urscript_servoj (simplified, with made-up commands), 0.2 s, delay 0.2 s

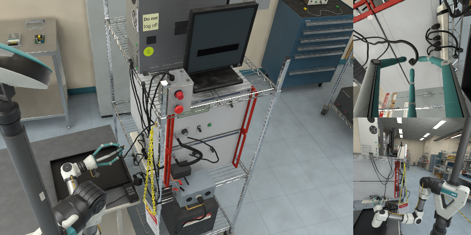R joints 8 -1 28 108 82 82 114, 301 -661 184, -39 -91 11, 63 -36 -69, 37, tips 0 -25 200, 22 13 200, -22 12 200. Torso joints 381. Base. Camera -617 267 1608, 38 -63 -67, -82 -57 6
servoj([0.1338, -0.0167, 0.4951, 1.8855, 1.4336, 1.4235, 1.9885])
rq_move(201)
set_thumb([0.000, -0.025, 0.200])
set_index([0.022, 0.013, 0.200])
set_middle([-0.022, 0.012, 0.200])
set_torso([0.381])
set_base([0.000, 0.000, 0.0000])

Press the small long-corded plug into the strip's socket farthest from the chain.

servoj([0.1312, -0.0083, 0.5062, 1.8861, 1.4456, 1.4137, 1.9867])
rq_move(213)
set_thumb([0.000, -0.020, 0.200])
set_index([0.017, 0.010, 0.200])
set_middle([-0.016, 0.009, 0.200])
set_base([0.000, 0.000, 0.0003])
